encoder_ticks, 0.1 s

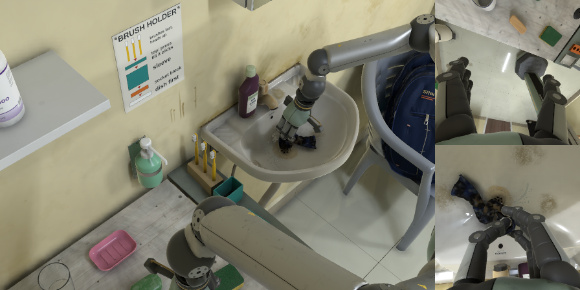R joints 82 48 -103 87 -61 -11 51, 599 -309 74, 20 1 -98, 22 97 5, 0, tips 0 -3 144, 23 -1 145, 0 14 150, -23 1 145. L joints -18 132 9 109 -62 33 -142, 460 446 339, 0 0 -100, 0 -100 0, 126, tips 0 76 145, 23 -74 147, 0 -74 147, -23 -74 147. Torso joints 862. Base. Camera 233 755 1259, 34 -57 -75, -85 -53 1
2982,2592,876,3037,1349,1924,2624,0,0,-3,144,23,-1,145,0,14,150,-23,1,145,1838,3556,2153,3289,1347,2420,435,126,0,76,145,23,-74,147,0,-74,147,-23,-74,147,862,0,0,2048

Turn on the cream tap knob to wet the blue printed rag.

2952,2556,858,3041,1426,1873,2648,0,0,1,142,23,0,145,0,1,145,-23,1,145,1841,3557,2153,3289,1345,2423,434,126,0,76,145,23,-74,147,0,-74,147,-23,-74,147,860,0,0,2048
